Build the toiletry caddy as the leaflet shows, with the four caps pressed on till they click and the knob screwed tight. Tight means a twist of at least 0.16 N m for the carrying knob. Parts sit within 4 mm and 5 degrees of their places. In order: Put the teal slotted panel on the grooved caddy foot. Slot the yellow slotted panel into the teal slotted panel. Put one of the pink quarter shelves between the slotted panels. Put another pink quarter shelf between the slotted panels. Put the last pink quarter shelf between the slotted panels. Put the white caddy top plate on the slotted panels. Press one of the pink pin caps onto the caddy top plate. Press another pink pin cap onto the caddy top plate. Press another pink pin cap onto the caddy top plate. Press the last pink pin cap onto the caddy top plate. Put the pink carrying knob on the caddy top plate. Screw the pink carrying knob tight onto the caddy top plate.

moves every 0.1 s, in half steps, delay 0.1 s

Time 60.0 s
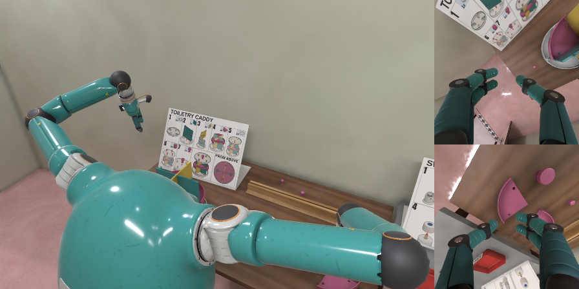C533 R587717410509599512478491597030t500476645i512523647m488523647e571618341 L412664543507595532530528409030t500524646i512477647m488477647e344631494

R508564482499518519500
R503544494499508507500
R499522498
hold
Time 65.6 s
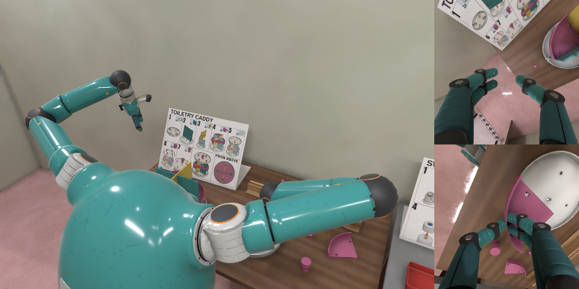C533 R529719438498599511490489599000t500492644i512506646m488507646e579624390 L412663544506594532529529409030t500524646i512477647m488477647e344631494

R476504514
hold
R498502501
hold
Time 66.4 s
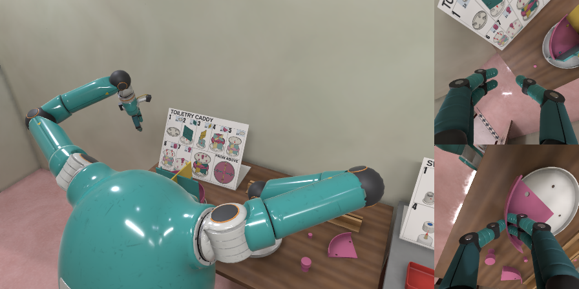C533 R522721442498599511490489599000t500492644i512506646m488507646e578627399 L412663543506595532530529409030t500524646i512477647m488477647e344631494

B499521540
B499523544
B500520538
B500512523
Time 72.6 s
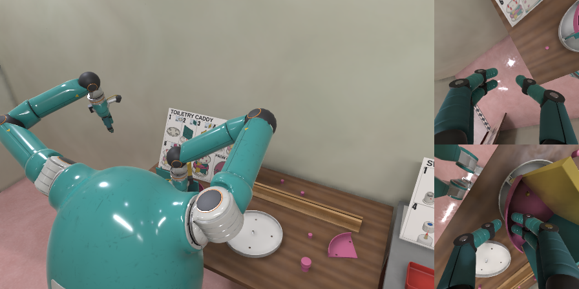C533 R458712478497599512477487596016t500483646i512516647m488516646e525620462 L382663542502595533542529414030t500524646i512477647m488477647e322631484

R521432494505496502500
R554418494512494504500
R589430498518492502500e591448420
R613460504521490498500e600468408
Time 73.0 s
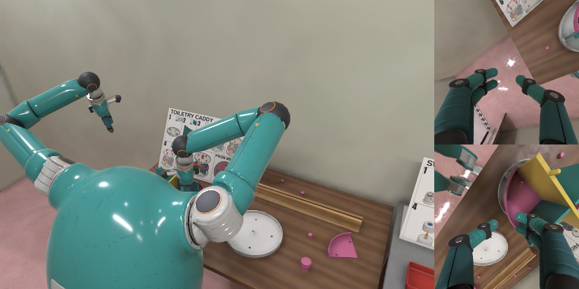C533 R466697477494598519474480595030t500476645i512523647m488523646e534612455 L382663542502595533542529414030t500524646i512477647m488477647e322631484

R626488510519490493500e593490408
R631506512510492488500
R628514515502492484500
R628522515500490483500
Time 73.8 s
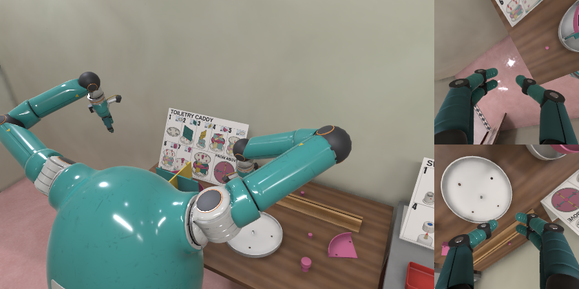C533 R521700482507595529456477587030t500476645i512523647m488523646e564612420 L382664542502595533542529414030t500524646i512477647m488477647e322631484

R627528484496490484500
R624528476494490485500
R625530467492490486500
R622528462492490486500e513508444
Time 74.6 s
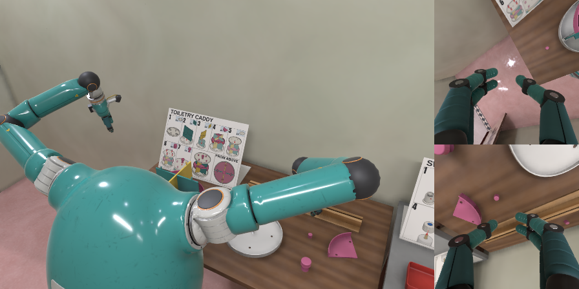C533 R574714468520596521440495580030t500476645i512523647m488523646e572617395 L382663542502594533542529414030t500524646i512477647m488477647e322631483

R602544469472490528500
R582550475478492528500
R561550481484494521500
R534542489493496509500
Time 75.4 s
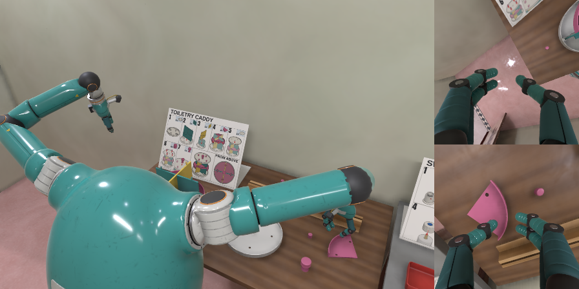C533 R598729460497600502435497576030t500476645i512523647m488523646e573629403 L382663542502595533542529414030t500524646i512477647m488477647e322631484

hold
R498518501499500498500
R499538503
R498544501
R501536502t500504500i500496500m500497500
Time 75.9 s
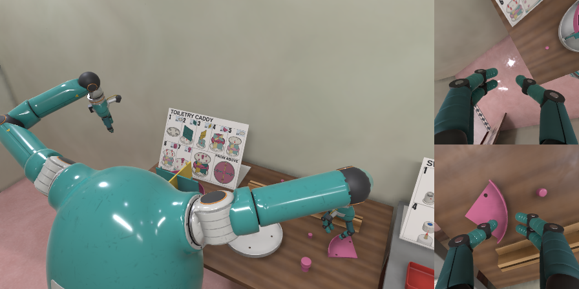C533 R597734461498600502435497576030t500476645i512523647m488523646e573632405 L382663542502595533542529414030t500524646i512477647m488477647e322631484

R501530502t500505500i500495500m500496500
R500524500t500505500i500495500
R500512500t500503500m500496500
R499504498t500506498i500495498m500496499
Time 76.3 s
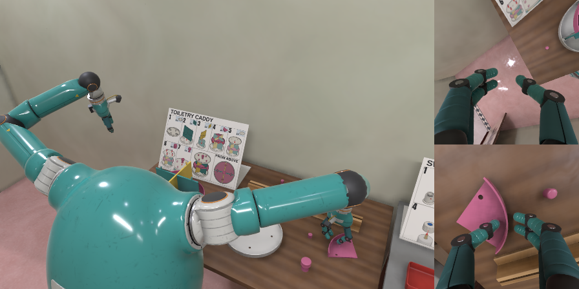C533 R597740461498600502435497576022t500480645i512519647m488520646e573636407 L382663542502595533542529414030t500524646i512477647m488477647e322631484

Rt500501500i500499500m500498500
Rt500504500i500495500m500496500
R500500500i500497501m500497501
Rt500504500i500496500m500496500
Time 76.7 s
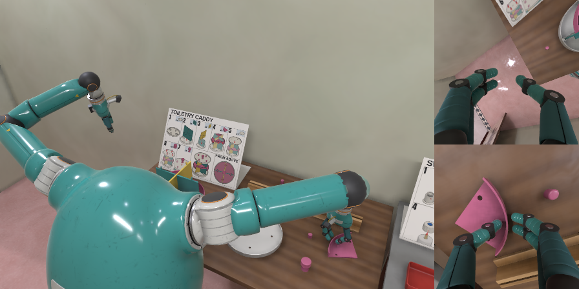C533 R597741461498600502435497576016t500484645i512516646m488517646e573636407 L382663542502595533542529414030t500524646i512477647m488477647e322631484

Rt500504500i500495500m500496500
Rt500504500i500495500m500495500
Rt500504500i500495500
Rt500504500i500495500m500496500
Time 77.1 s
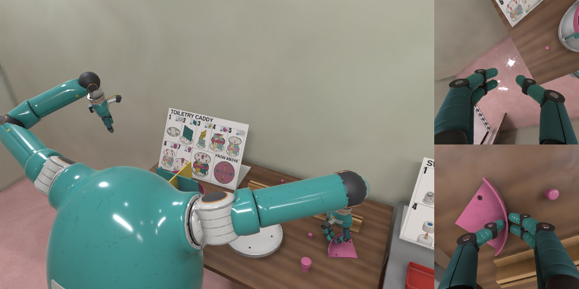C533 R597741461498600502435497576006t500488645i512510647m488512646e573636407 L382663542502595533542529414030t500524646i512477647m488477647e322631484

Rt500504500i500495500m500495500
Rt500502500i500499500m500495500
Rt500499500m500495500
Rt500511494i500490495m500493496
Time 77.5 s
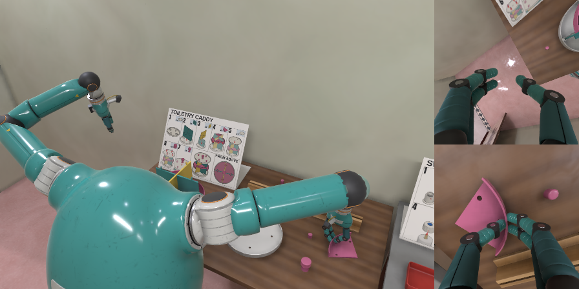C533 R597741461498600502435497576000t500491646i512507647m488508647e573636407 L382663542502595533542529414030t500524646i512477647m488477647e322631484

Rt500522488i500482491m500485492
Rt500529482i500477487m500480488
hold
Ri500477488
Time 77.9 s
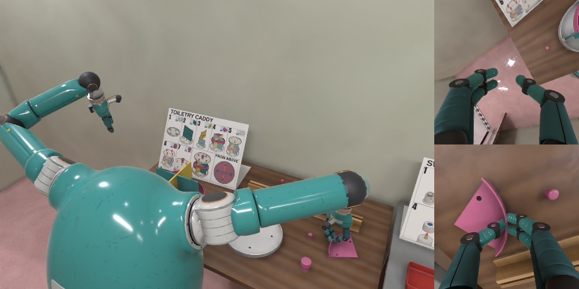C533 R597741461498600502435497576000t500493644i512506646m488506646e573636407 L382663542502595533542529414030t500524646i512477647m488477647e322631484

Rt500526483
hold
hold
R493472503
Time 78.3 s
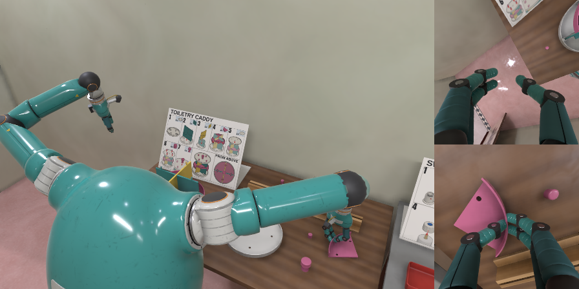C533 R597741461498600502435497576000t500493644i512505646m488506646e573636407 L382663542502595533542529414030t500524646i512477647m488477647e322631484

R481444507500496500500
R455428517500492500500
R428432524500488500500
R411438530500486500500e493456498
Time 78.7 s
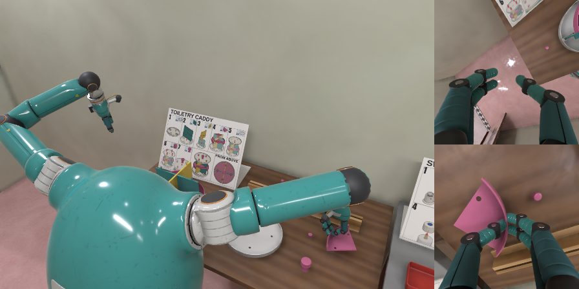C533 R592731462498600502433497574000t500493644i512505646m488506646e573630404 L382663542502594533542529414030t500524646i512477647m488477647e322631484

R405444532498486501500
R402448535498484501500
R401456534498484501500
R400456534498482501500e488476530
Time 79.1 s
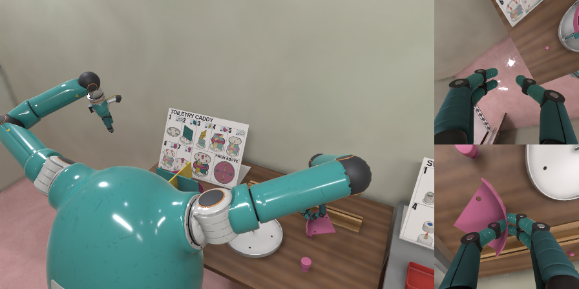C533 R572719469499600502425498566000t500493644i512505646m488506646e572622405 L382663542502595533542529414030t500524646i512477647m488477647e322631484

R398458535501482502500e485474538
R398460535501482502500
R398460537499480503500
R398460535498480501500
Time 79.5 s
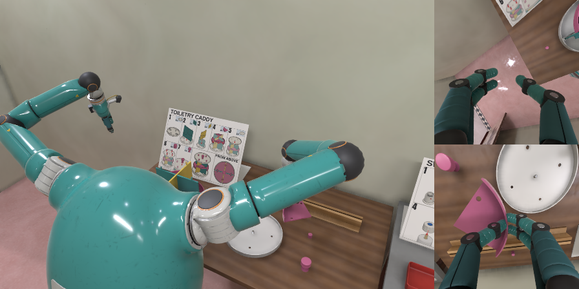C533 R550709477498600501417498555000t500493644i512505646m488506646e569617412 L382664542502595532542529414030t500524646i512477647m488477647e322631484

R397462533500480500500e468478557
R394462532501480502500e466476556
R394462530499480503500e462478557
R393464524499478503500e458482559
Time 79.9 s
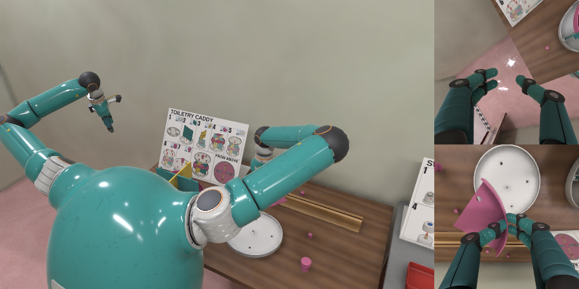C533 R528701484498600501409498542000t500493644i512505646m488506646e562612424 L382663542502594533542529414030t500524646i512477647m488477647e322631484

R395460523501478502500e453480557
R392462520501480502500e451480555
R393462517500480500500e445480553
R394462513498478501500e441482553
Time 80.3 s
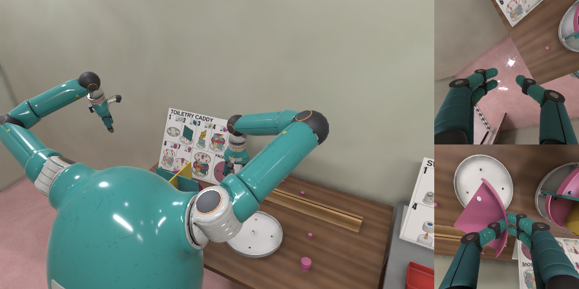C533 R505693489497600500404497527000t500493644i512505646m488506646e552608437 L382663542501595533542529414030t500524646i512477647m488477647e322631484

R391460512499478503500e437480548
R391464507499480503500e436484546
R391460506501480502500e432482541
R392462503501480502500e429482538
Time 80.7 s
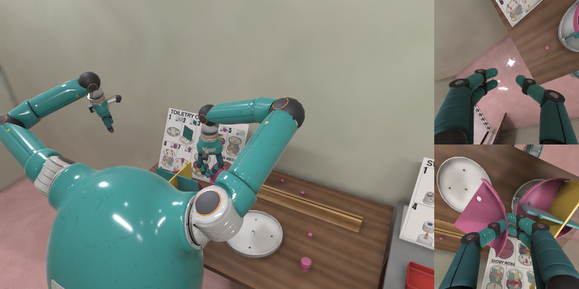C533 R481684491496600499401497511000t500493644i512505646m488506646e539604447 L382663542502595533542529414030t500524646i512477647m488477647e322631484

R393464500501482502500e426484535
R390466499501482502500e420488533
R390468497501482502500e417490530
R388474498501482502500e412494527
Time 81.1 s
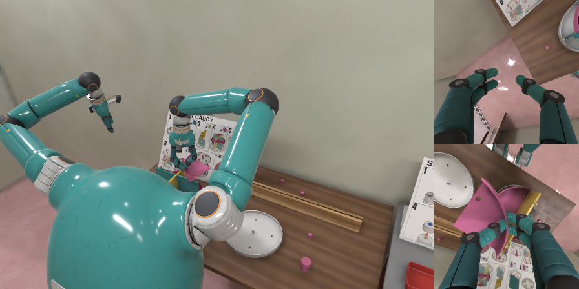C533 R458677491496600498400496497000t500493644i512505646m488506646e522600456 L382663542502595533542529414030t500524646i512477647m488477647e322631484

R388488498501482502500e408504527
R389500500501484502500e404512524
R393520500501486502500e403522522
R410552505501486502500e416538521
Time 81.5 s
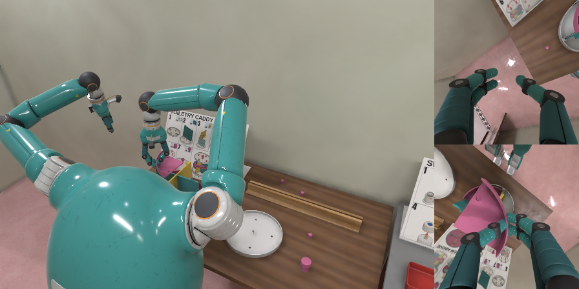C533 R433673491496600498401495484000t500493644i512505646m488506646e502601461 L382663542501594533542529414030t500524646i512477647m488477647e322631484

R428576508501486502500e431552520
R458598508e454560520
R484608508503496501500e475562518
R503606507e491558516
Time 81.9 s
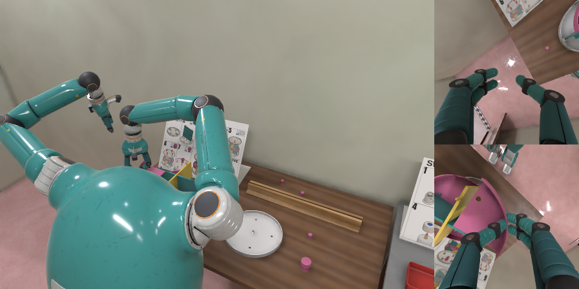C533 R418689493495600497403495475000t500493644i512505646m488506646e486611466 L382663542502594533542529414030t500524646i512477647m488477647e322631484

R511592506e498550511
R513564506e501536508
R508536503e501518504
R507524502500500500500
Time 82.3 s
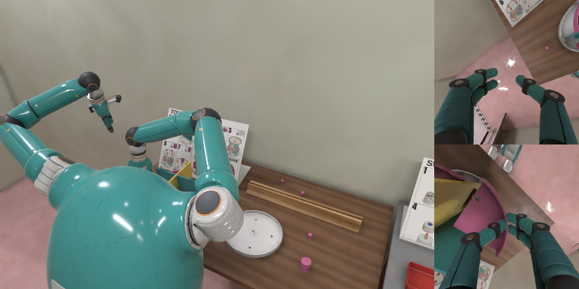C533 R419708494495600498404495474000t500493644i512505646m488506646e485622468 L382663542502594533542529414030t500524646i512477647m488477647e322631484

R507522502
R507520502
R504518500
R503512501
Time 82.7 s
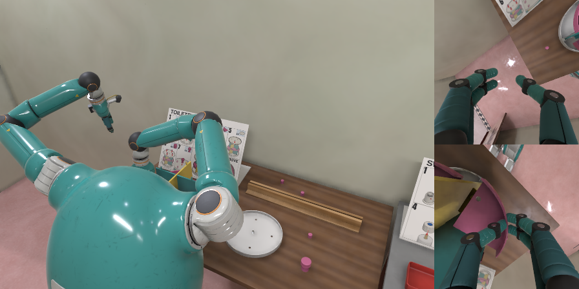C533 R420713495495600498404495474000t500493644i512505646m488506646e486625469 L382663542502595533542529414030t500524646i512477647m488477647e322631484

hold
hold
hold
R515506505499500503500
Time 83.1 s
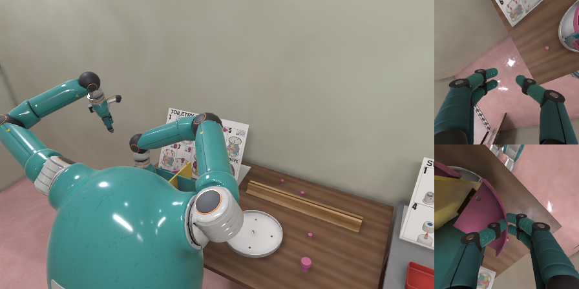C533 R421715495495600498403495474000t500493644i512505646m488506646e486626469 L382663542502595533542529414030t500524646i512477647m488477647e322631484

R527514509497502503500
R527518509t500525484i500477487m500479488
R519518504499500503500
R510516503
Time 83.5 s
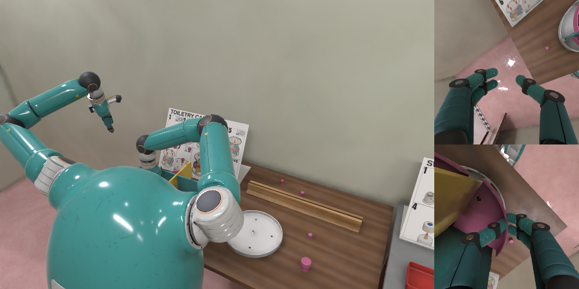C533 R425718496493600496403492475000t500493644i512505646m488506646e490628470 L383663542502595533542529414030t500524646i512477647m488477647e322631484

R504518500
R500516500
R500514500
R500510500
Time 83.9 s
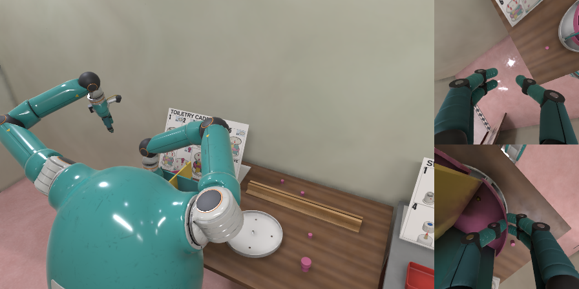C533 R426721496492600496404492475000t500493644i512505646m488506646e491631470 L382663542502595533542529414030t500524646i512477647m488477647e322631484

R500504500
hold
hold
Rt500514493i500488494m500489495
Rt500501500i500499500m500499500
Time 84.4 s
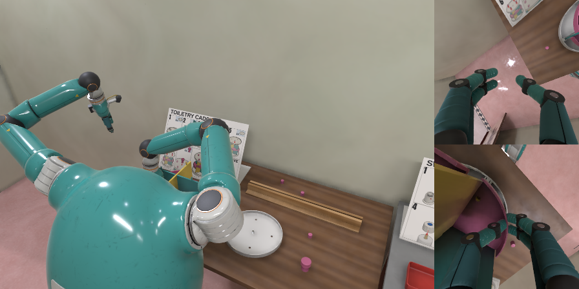C533 R426722496492600496404492475000t500493644i512505646m488506646e491632470 L382663542502595533542529414030t500524646i512477647m488477647e322631484

Rt500498500i500501500m500501500
Rt500497500i500502500m500502500
Rt500497499i500503499m500503499
Rt500493500i500509500m500507500
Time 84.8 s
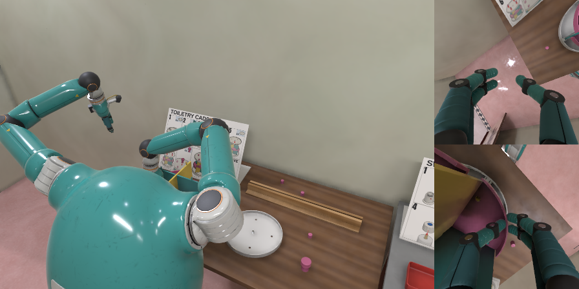C533 R426722496492600496404492475001t500490645i512508647m488508646e491631470 L382663542502595533542529414030t500524646i512477647m488477647e322631484

Rt500493500i500508500m500507500
Rt500495501
hold
hold
